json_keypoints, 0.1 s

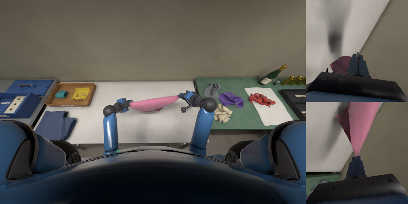R 484 -191 360, 67 36 -65, 31 66 69, 2. L 505 182 241, 68 -35 -65, 73 19 66, 6. Base. Head 0 60. Camera 97 0 946, 50 0 -87, 0 -100 0
{"right": {"points": [403.4, -234.1, 438.1, 480.8, -198.3, 352.9, 487.5, -184.0, 367.8]}, "left": {"points": [423.6, 224.0, 318.9, 514.4, 185.0, 249.6, 495.1, 179.9, 232.2]}, "base": [0.0, 0.0, 0.000], "head": [0.001, 1.048]}

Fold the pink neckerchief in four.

{"right": {"points": [398.7, -240.1, 415.2, 475.1, -200.7, 330.9, 481.6, -188.2, 345.1]}, "left": {"points": [410.0, 224.5, 324.9, 504.1, 189.5, 257.8, 485.1, 184.6, 239.2]}, "base": [0.0, 0.1, 0.000]}
